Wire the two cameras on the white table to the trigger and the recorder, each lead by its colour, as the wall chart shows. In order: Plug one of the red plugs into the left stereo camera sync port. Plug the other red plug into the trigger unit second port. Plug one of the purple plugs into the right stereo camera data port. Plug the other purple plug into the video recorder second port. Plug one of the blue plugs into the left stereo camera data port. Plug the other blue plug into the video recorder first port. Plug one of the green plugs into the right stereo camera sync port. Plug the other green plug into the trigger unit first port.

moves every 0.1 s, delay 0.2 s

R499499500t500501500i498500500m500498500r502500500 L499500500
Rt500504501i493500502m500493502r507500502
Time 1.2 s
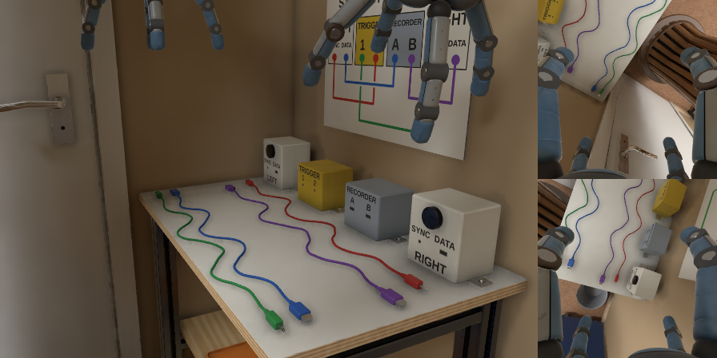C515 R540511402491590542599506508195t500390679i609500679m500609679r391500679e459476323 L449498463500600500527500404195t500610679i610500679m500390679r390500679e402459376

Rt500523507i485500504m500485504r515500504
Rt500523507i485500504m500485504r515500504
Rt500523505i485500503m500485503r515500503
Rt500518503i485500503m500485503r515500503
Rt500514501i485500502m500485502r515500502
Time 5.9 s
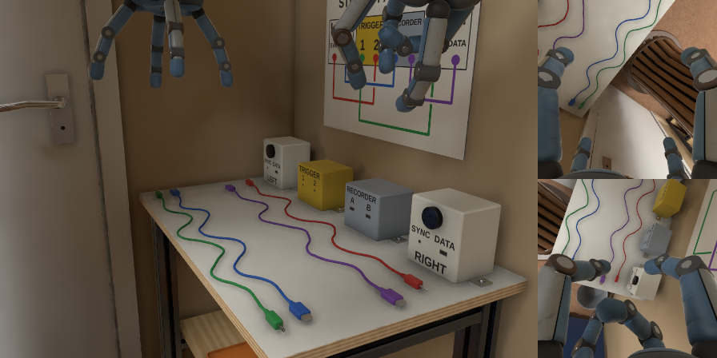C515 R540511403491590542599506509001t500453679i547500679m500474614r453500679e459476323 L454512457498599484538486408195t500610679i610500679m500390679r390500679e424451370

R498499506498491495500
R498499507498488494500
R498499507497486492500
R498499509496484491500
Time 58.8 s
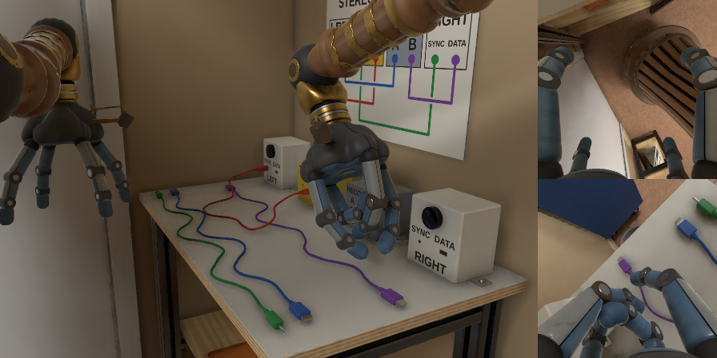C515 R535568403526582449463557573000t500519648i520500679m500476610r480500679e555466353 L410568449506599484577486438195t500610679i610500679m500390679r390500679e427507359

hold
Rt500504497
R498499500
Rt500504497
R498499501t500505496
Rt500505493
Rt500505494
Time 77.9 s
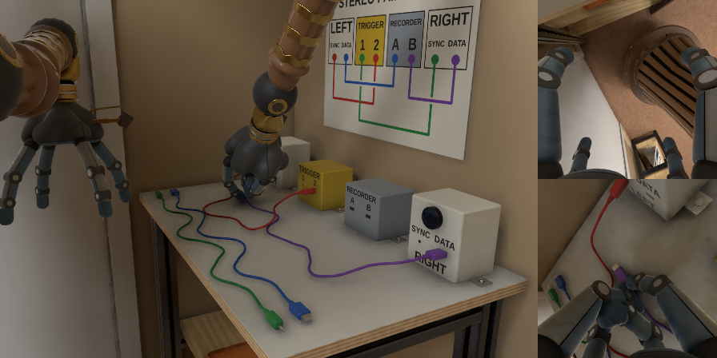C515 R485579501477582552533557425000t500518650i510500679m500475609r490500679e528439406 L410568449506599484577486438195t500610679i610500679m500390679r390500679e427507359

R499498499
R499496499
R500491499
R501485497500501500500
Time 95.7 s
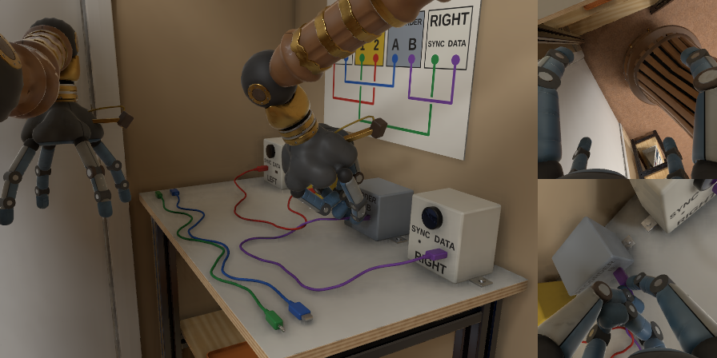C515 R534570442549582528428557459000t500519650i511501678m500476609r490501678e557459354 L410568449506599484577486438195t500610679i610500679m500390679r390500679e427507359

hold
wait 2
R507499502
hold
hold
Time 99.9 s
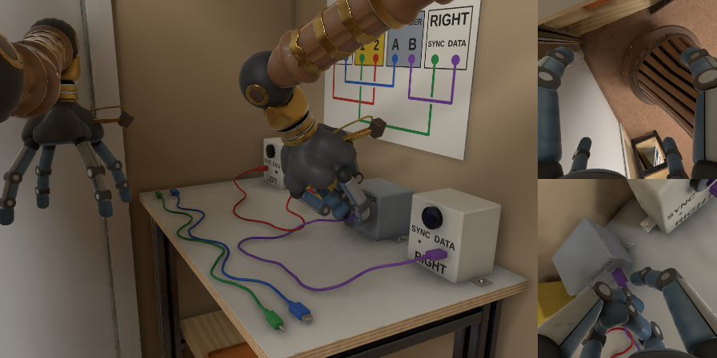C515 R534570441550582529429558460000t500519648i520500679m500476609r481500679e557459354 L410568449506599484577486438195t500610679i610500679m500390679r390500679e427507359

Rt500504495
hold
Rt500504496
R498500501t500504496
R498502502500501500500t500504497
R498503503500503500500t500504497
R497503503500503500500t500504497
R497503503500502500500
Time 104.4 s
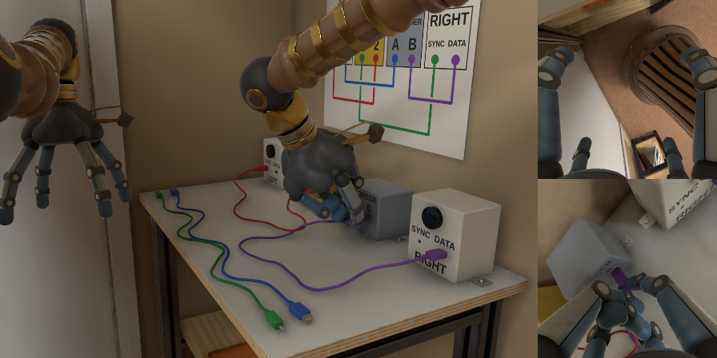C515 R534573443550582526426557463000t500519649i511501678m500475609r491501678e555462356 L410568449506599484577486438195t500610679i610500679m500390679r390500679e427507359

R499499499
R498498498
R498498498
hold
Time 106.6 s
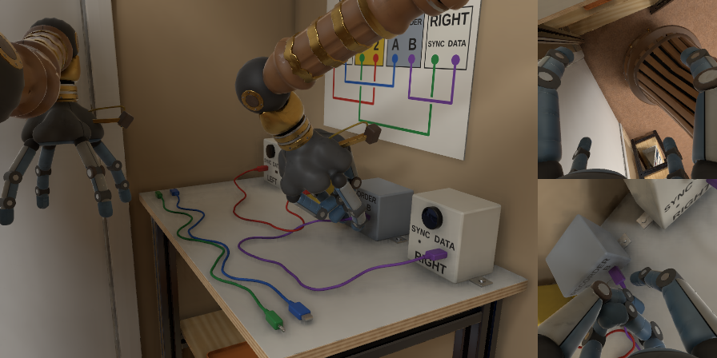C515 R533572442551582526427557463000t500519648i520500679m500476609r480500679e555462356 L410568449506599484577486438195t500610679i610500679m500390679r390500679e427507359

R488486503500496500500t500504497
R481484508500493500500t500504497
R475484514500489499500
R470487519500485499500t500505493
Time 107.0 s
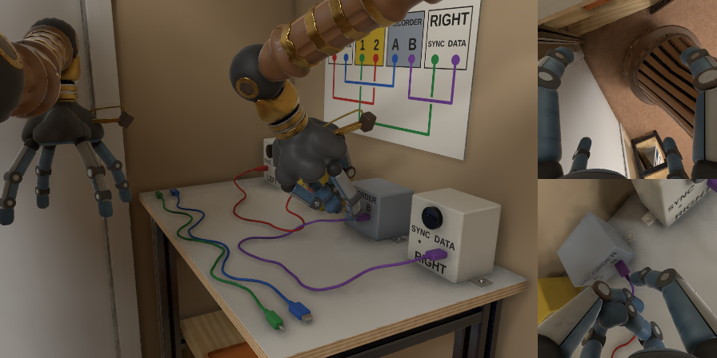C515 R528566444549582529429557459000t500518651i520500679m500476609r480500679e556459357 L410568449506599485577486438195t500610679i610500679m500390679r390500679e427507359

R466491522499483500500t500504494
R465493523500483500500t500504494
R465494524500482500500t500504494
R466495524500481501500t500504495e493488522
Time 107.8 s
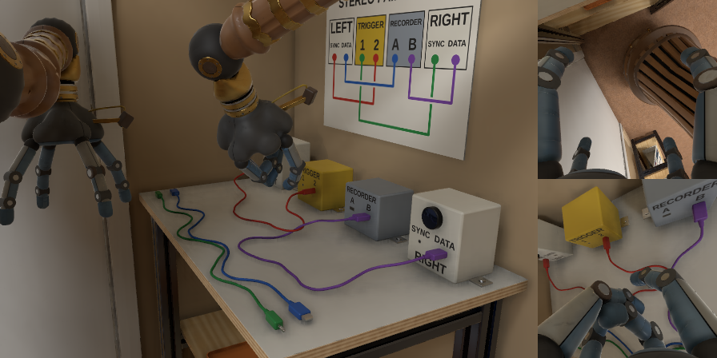C515 R499560464530582549459557429000t500519648i520500679m500475609r480500679e550450376 L410568449506599485577486438195t500610679i610500679m500390679r390500679e427507359

R466499524500481501500t500504497
R467500524500481501500t500504497
R466501524500482501500
R466502524500482500500t500505493
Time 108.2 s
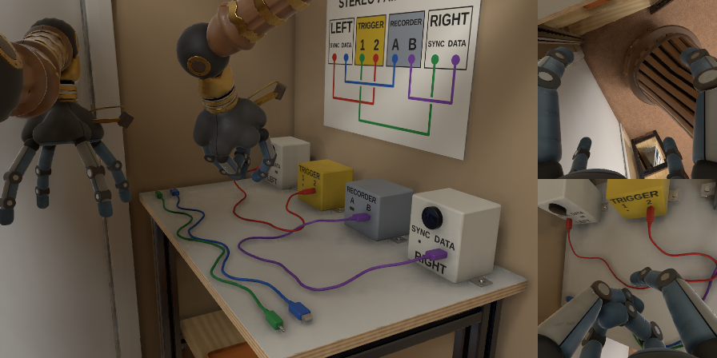C515 R484560475514582555480557420000t500518650i520500679m500476609r480500679e545447386 L410568449506599485577486438195t500610679i610500679m500390679r390500679e427507359

R465502525501482500500t500504494
R466503525501482501500t500504493
R466504524500482501500
R467506524500482501500t500504495
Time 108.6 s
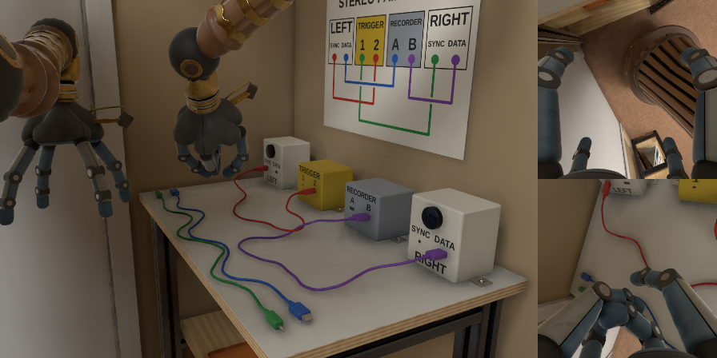C515 R468562486499582557503557418000t500519648i520500679m500476609r480500679e537444396 L410568449506599484577486438195t500610679i610500679m500390679r390500679e427507359

R467509524500482501500t500504496
R471509522500484500500
R475508519500486500500t500504496
R482506513500490501500t500504497
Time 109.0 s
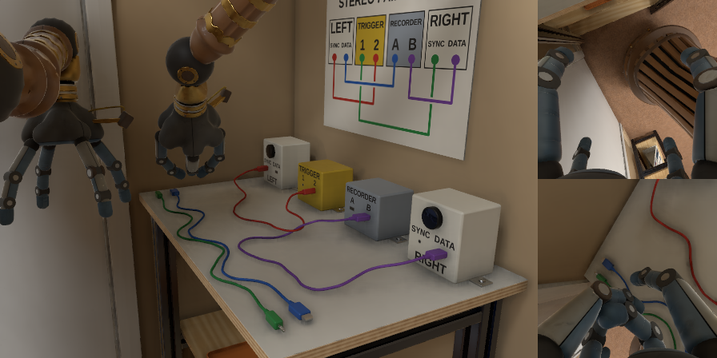C515 R453566497484582555524557421000t500519648i520500679m500475609r480500679e526441408 L410568449506599484577486438195t500610679i610500679m500390679r390500679e427507359

R489504508501494501500t500504497
R496501502501497500500t500504497
R499500499
R500499499t500505493
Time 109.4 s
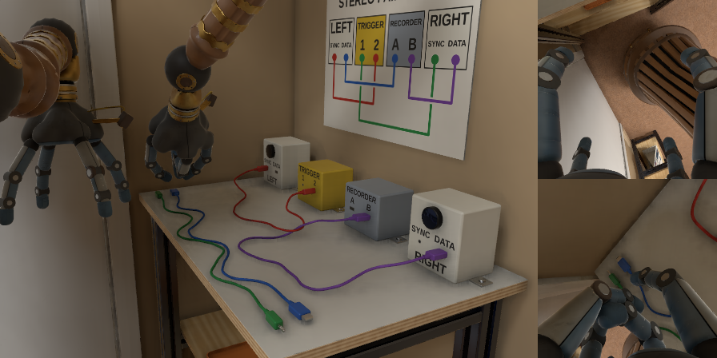C515 R448568501478582553532557424000t500518650i520500679m500476609r480500679e520440412 L410569450506599484577486438195t500610679i610500679m500390679r390500679e427507359

Rt500504493
hold
Rt500504495
hold
R500500498
Rt500504496
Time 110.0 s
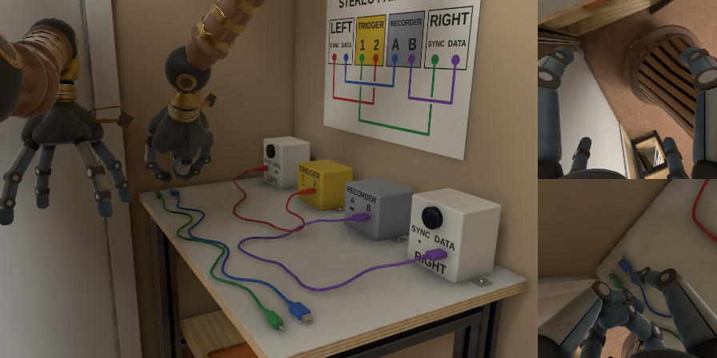C515 R448568501478582553532557425000t500519648i520500679m500476609r480500679e520440412 L410568450506599484577486438195t500610679i610500679m500390679r390500679e427507359

Rt500504496
Rt500504497
Rt500504497
R499501500t500504497
R499503502
R498506505500499500500t500505493
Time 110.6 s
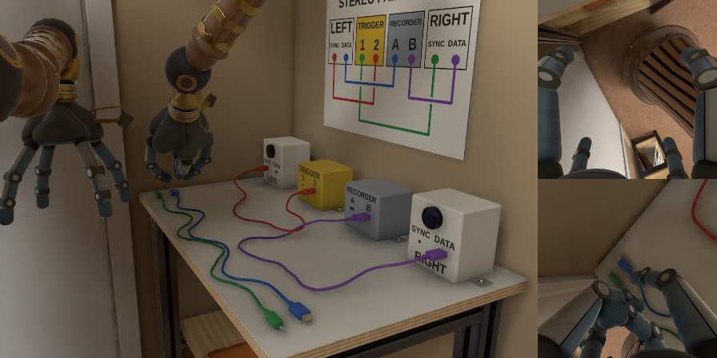C515 R448568501478582553532557425000t500518650i520500679m500476609r480500679e520441412 L410568449506599484577486438195t500610679i610500679m500390679r390500679e427507359

R496510508t500504494
R496514510500499500500t500504493
R496516510
R498514508500499500500t500504495
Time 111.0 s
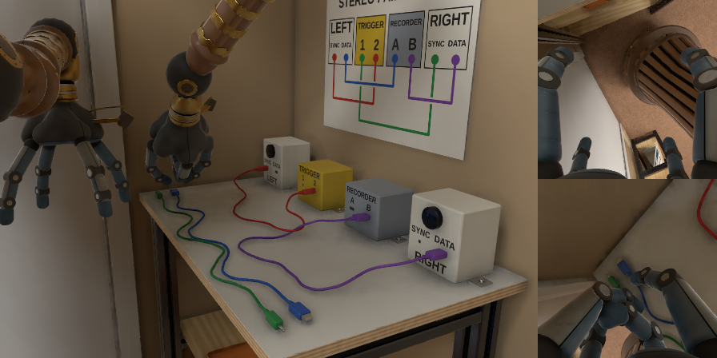C515 R447572504477582553532557425000t500519648i520500679m500476609r480500679e515443415 L410568449506599484577486438195t500610679i610500679m500390679r390500679e427507359

R497511504t500504496
R499507501
R499504499t500504496
R499502499t500504497
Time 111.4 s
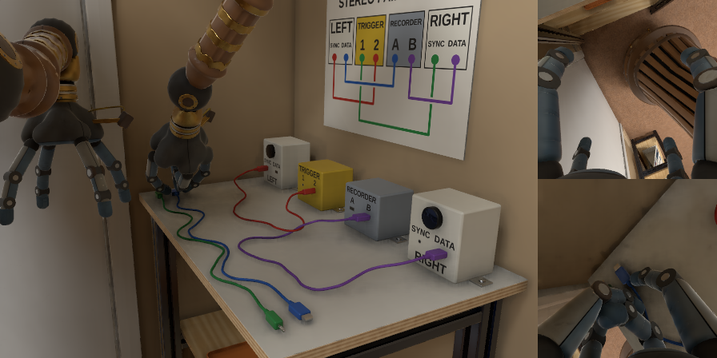C515 R446578507477582552533557425000t500519648i520500679m500476609r480500679e511447416 L410568450506599484577486438195t500610679i610500679m500390679r390500679e427507359

Rt500504497r501500501
Rt500504497
Ri501502501
Rt500505493r499501501
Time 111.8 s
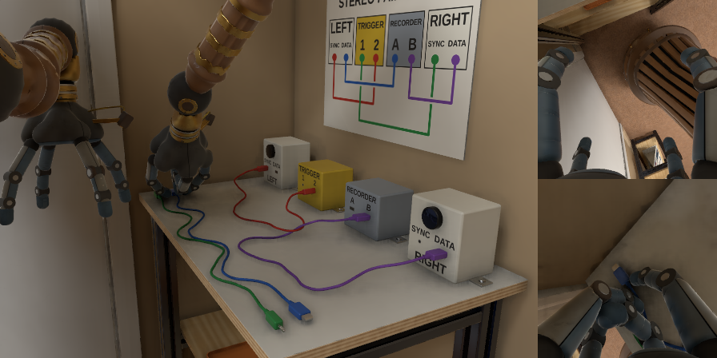C515 R446579507477582552533557425000t500518650i519499679m500476609r481500679e511447416 L410568449506599484577486438195t500610679i610500679m500390679r390500679e427507359

R500500499i501503501r498502501
Ri502503501r496502501
R500499499r495502501
hold
R499499499
Rt500504496i501498500r503499499
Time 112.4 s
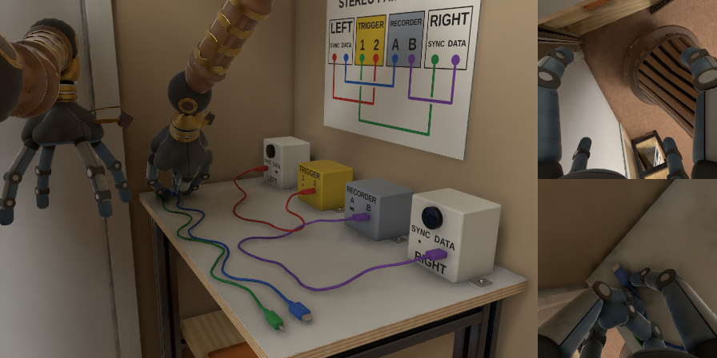C515 R446579507477582552533557425000t500519648i519501679m500476609r479500679e511447416 L410569450506599484577486438195t500610679i610500679m500390679r390500679e427507359

Rr505499499
Rt500504497i500496500r505498499
R500499499t500504497i500499500r501500500
Rt500504497i494501499r506500499
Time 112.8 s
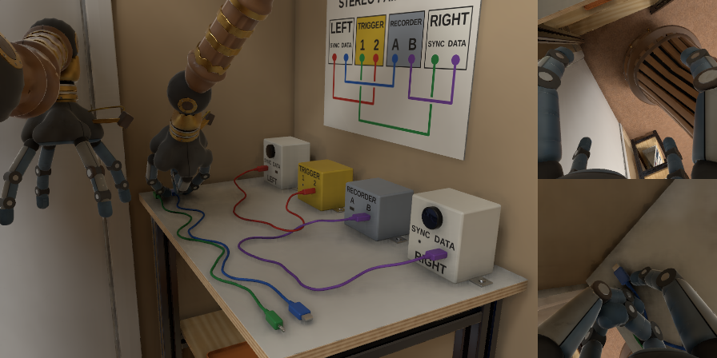C515 R445579507477582552533557425000t500519650i520499679m500475609r482500679e511447416 L410568450506599484577486438195t500610679i610500679m500390679r390500679e427507359

Rr506501499
Rt500505493i494501499r506500499
Rt500504494i494501499r507500498
Rt500504494i494501499r507500498
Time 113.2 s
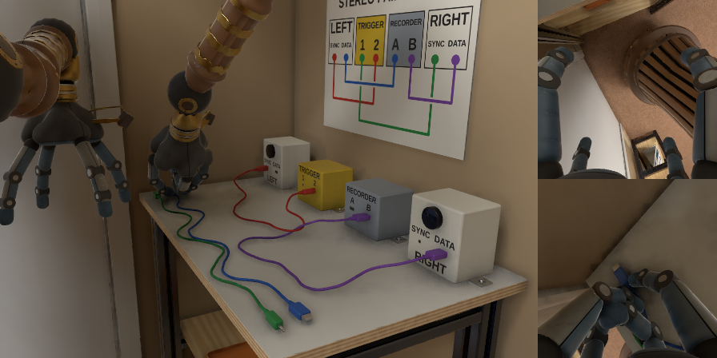C515 R446579507477582552533557425000t500519650i515499678m500476609r488500678e511447416 L410568450506599484577486438195t500610679i610500679m500390679r390500679e427507359

Rt500504494i493500498
Rt500504495i492500497r507500497
Ri491500497r510501495
Rt500504496i490500496r511501494
Rt500504496i488500493r513501492
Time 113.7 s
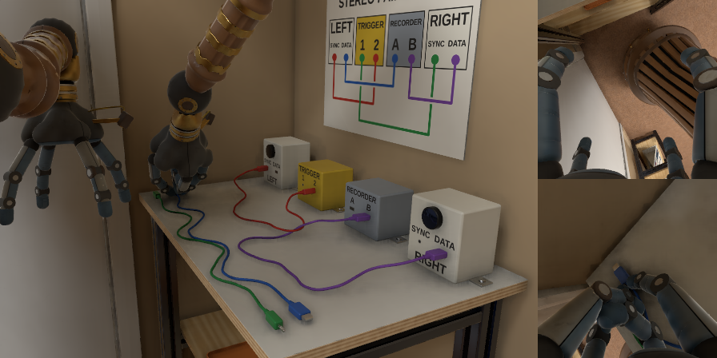C515 R446579507477582552533557425000t500519648i512500679m500476609r491500678e511447416 L410568449506599484577486438195t500610679i610500679m500390679r390500679e427507359

Rt500504497i487500492r513502492
Rt500504497
hold
R499498499
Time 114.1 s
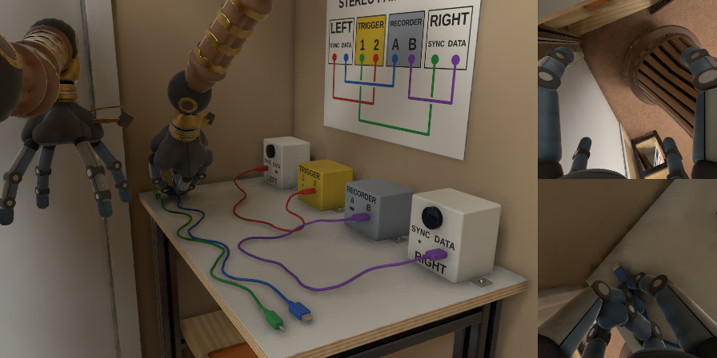C515 R446579507477582552533557425000t500519650i511500679m500475609r491500678e511447416 L410568449506599484577486438195t500610679i610500679m500390679r390500679e427507359

R499496499
R500491499
R501485499500501500500
R503480500500504500500
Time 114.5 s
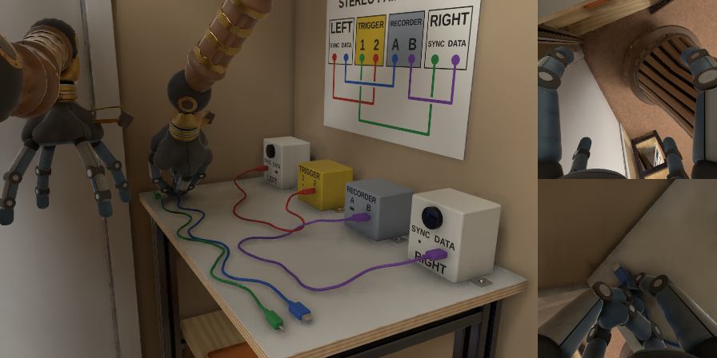C515 R445578507477582552533557425000t500519650i511501679m500476609r491501678e512446416 L410569450506599484577486438195t500610679i610500679m500390679r390500679e427507359

R506478500500507500500
R509479501500511500500
R511482501500514500500
R512484502500516500500
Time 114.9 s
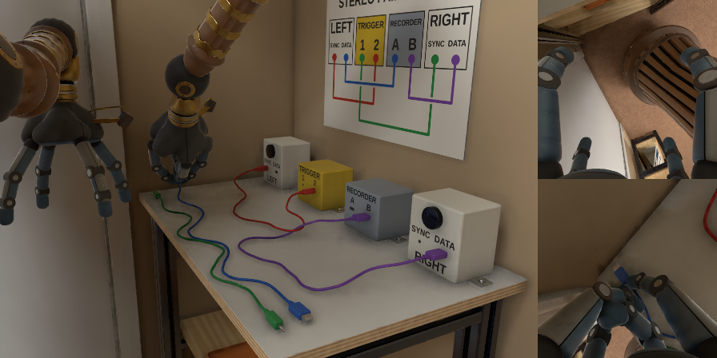C515 R448569508481582554527557423000t500519650i511501679m500476609r491501678e516441415 L410568450506599484577486438195t500610679i610500679m500390679r390500679e427507359

R514487503500517500500
R513490503500517499500
R513492503500517499500
R513494503500517500500
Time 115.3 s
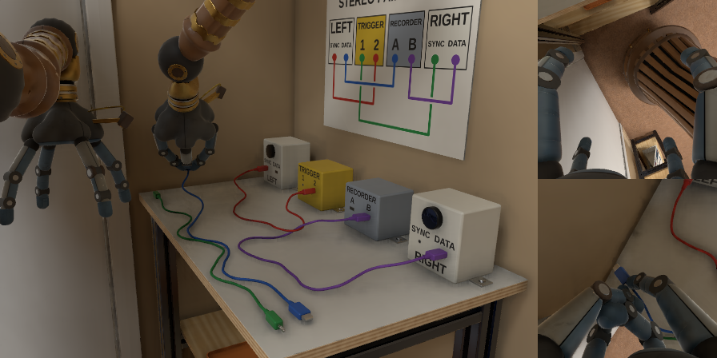C515 R454563509494582557507557418000t500519651i511501679m500475609r491501678e518441413 L410568449506599484577486438195t500610679i610500679m500390679r390500679e427507359

R514495503500517500500
R513496504500517499500
R513497503500517499500
R512498503500517499500
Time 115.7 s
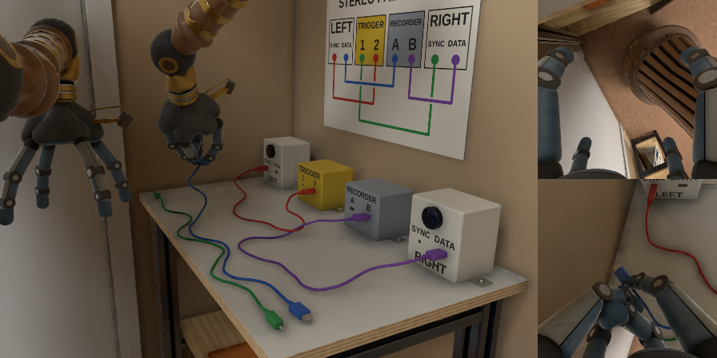C515 R461561511509582556486557419000t500519650i511501679m500476609r491501678e517444414 L410568450506599484577486438195t500610679i610500679m500390679r390500679e427507359

R513499503500518499500
R513500503500518499500
R514501504501517499500e488506506
R513503504501517499500
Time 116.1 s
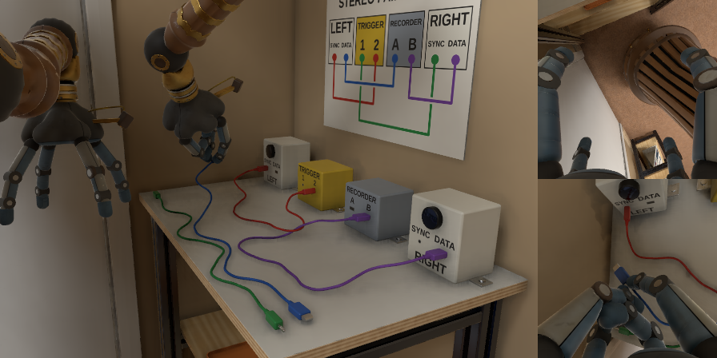C515 R467560513523582551466557425000t500519650i511501679m500476609r491501678e513447415 L410568450506599484577486438195t500610679i610500679m500390679r390500679e427507359

R513503504500517499500
R514504504500517500500
R514505504500517500500
R514507503500517499500
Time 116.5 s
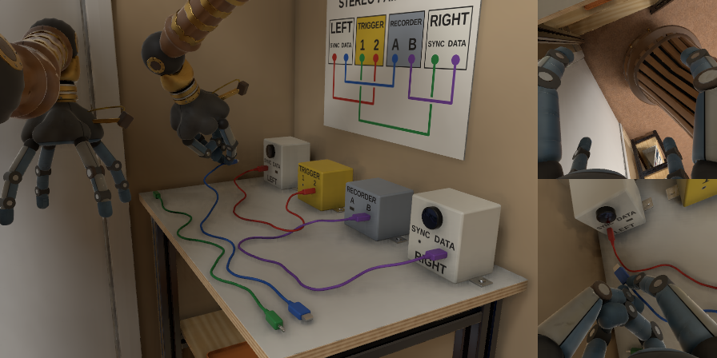C515 R474562515536582544448557436000t500519651i511501679m500475609r491501678e507451417 L410568450506599484577486438195t500610679i610500679m500390679r390500679e427508359

R513508504500517499500
R513510502500516500500
R511510502501514500500
R509509501501511499500
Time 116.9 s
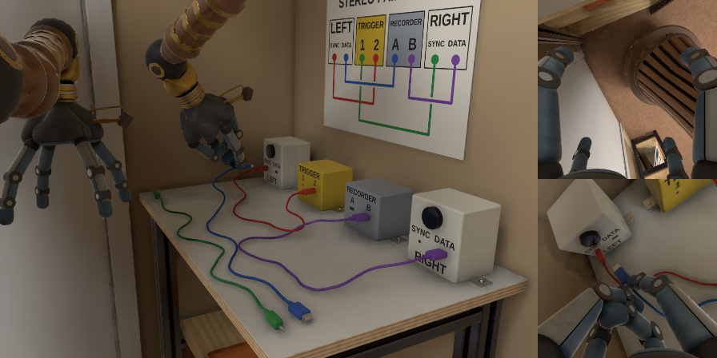C515 R480566516546582533433557452000t500519650i511501679m500476609r491501678e500457419 L410568450506599484577486438195t500610679i610500679m500390679r390500679e427508359

R506505501500507499500
R503502500500504500500
hold
R500499499
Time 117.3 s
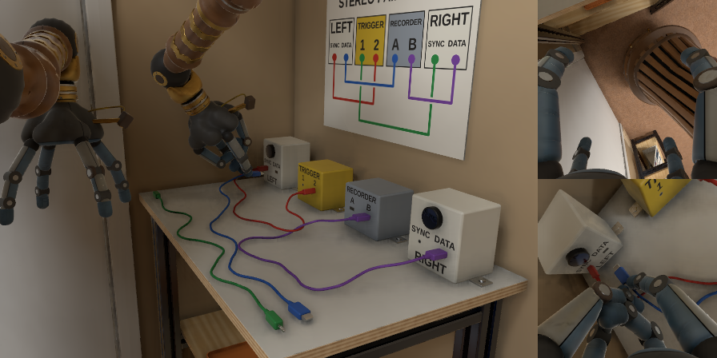C515 R484569517551582526427557462000t500519650i511501679m500476609r491501678e495461420 L410568450506599484577486438195t500610679i610500679m500390679r390500679e427508359

hold
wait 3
R500498499
Re497497502
hold
